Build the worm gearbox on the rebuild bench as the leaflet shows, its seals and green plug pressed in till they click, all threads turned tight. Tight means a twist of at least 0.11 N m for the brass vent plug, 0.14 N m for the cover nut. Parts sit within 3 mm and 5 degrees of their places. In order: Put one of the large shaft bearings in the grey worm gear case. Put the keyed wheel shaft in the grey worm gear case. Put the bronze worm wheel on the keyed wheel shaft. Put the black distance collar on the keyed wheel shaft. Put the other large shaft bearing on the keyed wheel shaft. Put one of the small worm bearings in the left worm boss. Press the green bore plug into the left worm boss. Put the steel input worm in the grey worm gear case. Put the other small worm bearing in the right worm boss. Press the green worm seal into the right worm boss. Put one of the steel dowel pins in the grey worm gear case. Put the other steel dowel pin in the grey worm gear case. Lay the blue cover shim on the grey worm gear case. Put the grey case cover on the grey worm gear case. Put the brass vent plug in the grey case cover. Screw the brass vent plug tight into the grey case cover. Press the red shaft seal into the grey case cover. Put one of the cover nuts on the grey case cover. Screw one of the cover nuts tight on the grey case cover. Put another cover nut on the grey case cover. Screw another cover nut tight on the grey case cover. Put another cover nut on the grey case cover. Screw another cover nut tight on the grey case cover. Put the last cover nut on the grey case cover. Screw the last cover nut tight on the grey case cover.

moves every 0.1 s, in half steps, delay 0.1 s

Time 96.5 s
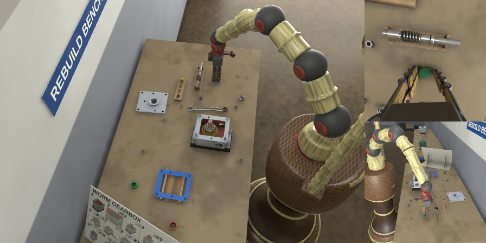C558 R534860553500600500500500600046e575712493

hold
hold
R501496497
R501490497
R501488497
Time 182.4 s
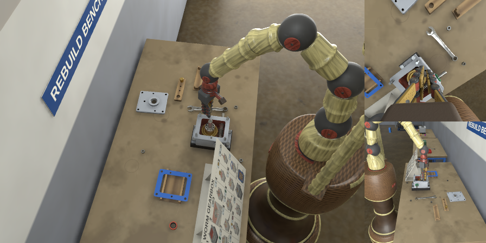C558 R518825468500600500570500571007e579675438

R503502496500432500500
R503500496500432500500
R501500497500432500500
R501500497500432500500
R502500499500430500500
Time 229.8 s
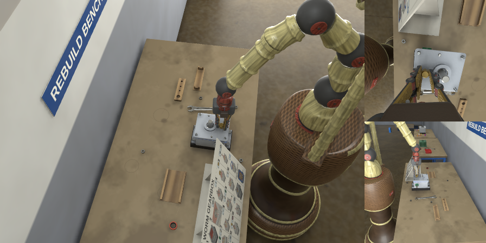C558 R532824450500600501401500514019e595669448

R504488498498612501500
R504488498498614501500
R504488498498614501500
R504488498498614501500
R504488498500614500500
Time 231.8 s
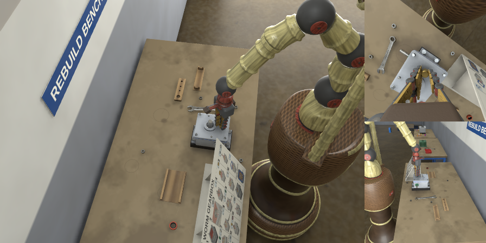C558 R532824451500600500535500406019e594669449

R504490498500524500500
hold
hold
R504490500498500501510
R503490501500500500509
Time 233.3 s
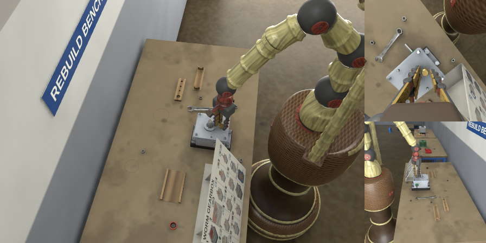C558 R532823450500600500573500432028e595669449

R504496500500388500500
R503496501500388500500
R503496501500388500500
R503498501500388500500
R503498501500388500500
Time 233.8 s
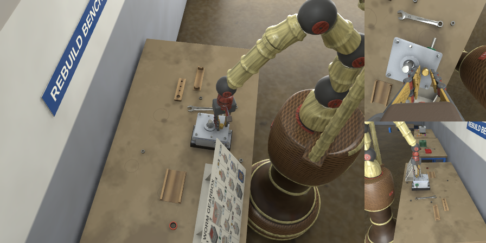C558 R532823450500600500595500530028e595668449

R503496501500388500500
R503496501500388500500
R503496501500388500500
R503498501500388500500
R503496501500388500500
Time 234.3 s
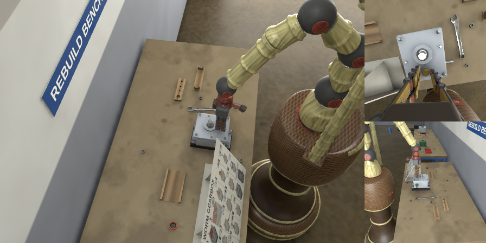C558 R532823450500600500521500598028e595668449

R503496501500388500500
R503496501500388500500
R503498501500388500500
R503498501500388500500
R504496500500388500500
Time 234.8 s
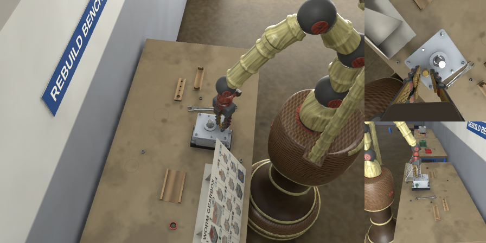C558 R532823450500600500425500566028e594668449

R504496500501388502500
R503496501501388502500
R503496501500388500500
R502496499500388500500
R503498501500388500500
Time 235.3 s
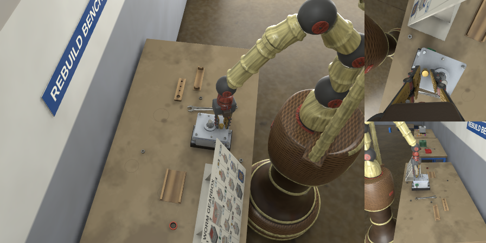C558 R532823450500600500406500467028e595668449

R503498501500388500500
R503496501500388500500
R503496501500396500472
R504496500498434501500
hold
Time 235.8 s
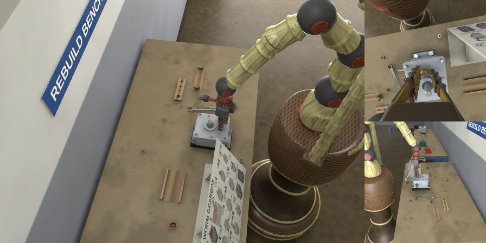C558 R532823450500600500476500403028e594668449

hold
hold
hold
hold
hold
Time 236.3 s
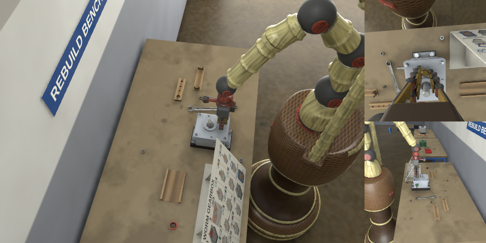C558 R533823450500600500479500402021e595668449

hold
hold
hold
hold
R502496499500546500500
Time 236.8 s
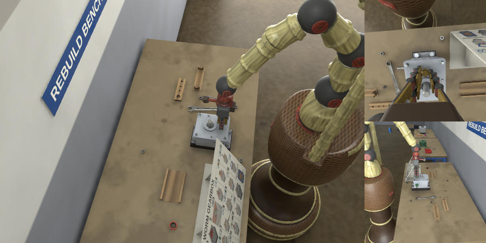C558 R533823450500600500479500402020e595668449

R502496499500594500500
R502496499500612500500
R502496499500612500500
R502496499500614500500
R502496499500614500500
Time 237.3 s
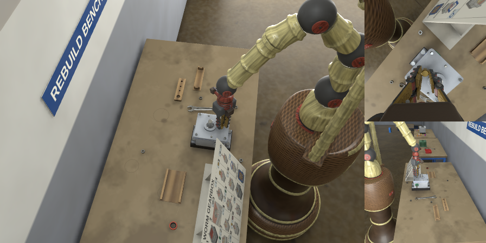C558 R532823450500600500412500452020e595668449

R502496499500614500500
R503496501500614500500
R503496501499614498500
R504496500499614498500
R504496498500612500500
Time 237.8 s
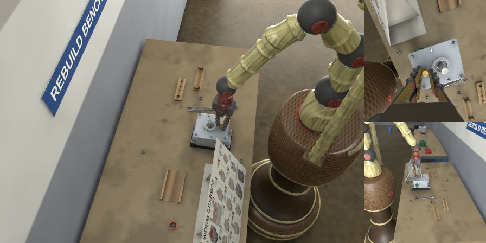C558 R532823450500600500416500553020e595668449

R504496498498612501500
R504496498497612499500
R504496498497614499500
R504496498498614501500e498506501
R504496498498612501500
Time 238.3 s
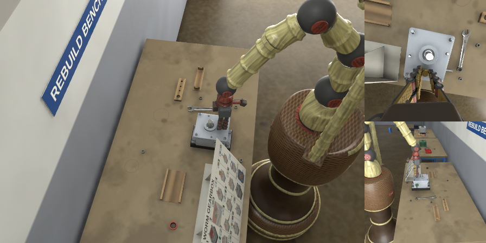C558 R532823451500600501506499600020e594668449

R504496498498612501500
R504496498498612501500
R504496498498612501500
R504496498498612501500
R503496496498612501500
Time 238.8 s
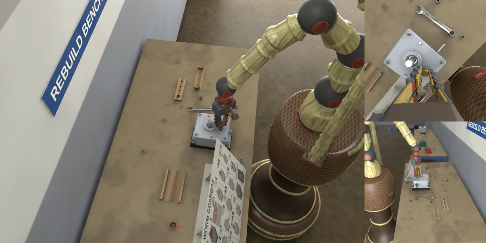C558 R532823451500600501590499544020e595669449

R503496496498614501500
R503496496498614501500
R501496497498612501500
R501496497499612503500
R501496497499612503500
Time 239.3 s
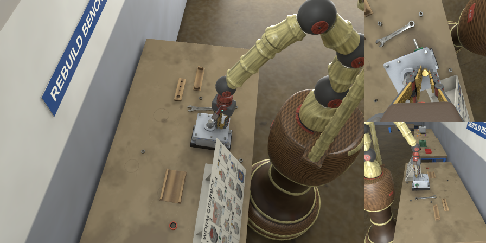C558 R533823451501600500583500444020e595669449

R501496497498612501500
R501496497498606501500
R502496499501566502500
hold
R502496499498504501500
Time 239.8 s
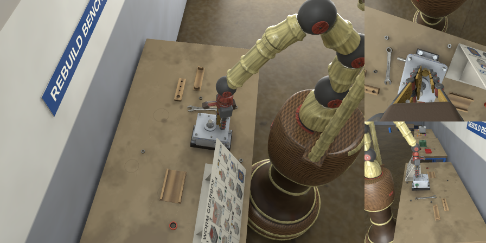C558 R533823450500600500515500401020e595669449

hold
hold
R502494499500498500510
R502494499500498500508
hold
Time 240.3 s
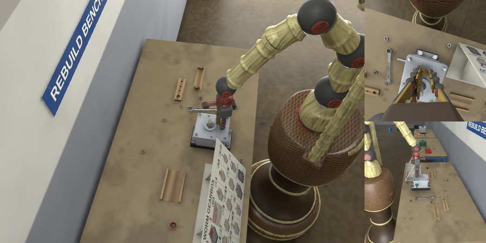C558 R533823450501600500514500401020e595669449

hold
R502496499
hold
R503498501498492501500
R503496501498452501500
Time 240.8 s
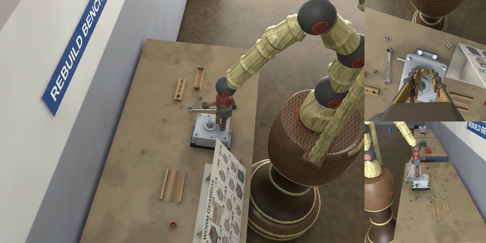C558 R532823450500600500516500401028e595669449

R504496503501408502500
R503496501501388502500
R504498500500384500500
R504498500500384500500
R503496501500384500500
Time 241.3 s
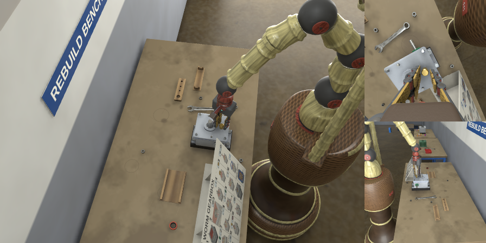C558 R532823450500600500587500450028e595669449

R503496501500384500500
R503496501500384500500
R503498501500384500500
R503496501500384500500
R503496501500384500500
